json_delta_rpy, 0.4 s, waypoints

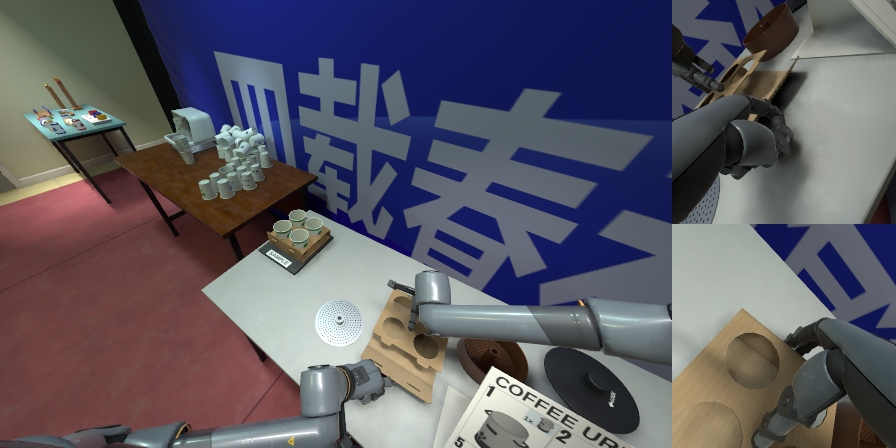R 501 -197 52, -22 4 -98, 87 -44 -21, 96, tips 17 -13 122, 29 107 123, 6 107 125, -13 40 67. L 292 -51 6, 2 -4 -100, -55 83 -5, 0, tips 35 -77 95, 30 -110 120, 6 -40 65, -13 -38 60. Base. Camera 134 10 707, 75 9 -66, 12 -99 0

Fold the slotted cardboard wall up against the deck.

{"right": {"position": {"x": 0.0, "y": 0.0, "z": -0.2}, "rotation": {"roll": 0.0, "pitch": 0.1, "yaw": 0.0}, "index": {"index_x": 0.0, "index_y": -3.4, "index_z": 1.1}, "ring": {"ring_x": -0.3, "ring_y": 0.2, "ring_z": 0.5}}, "left": {"position": {"x": 12.1, "y": -8.6, "z": 26.5}, "rotation": {"roll": 7.0, "pitch": 4.4, "yaw": 2.6}, "thumb": {"thumb_x": -0.8, "thumb_y": 0.0, "thumb_z": -0.1}, "index": {"index_x": 0.0, "index_y": 1.9, "index_z": 1.0}, "middle": {"middle_x": 0.0, "middle_y": 0.0, "middle_z": -0.1}, "ring": {"ring_x": 0.2, "ring_y": -0.1, "ring_z": -0.7}}}
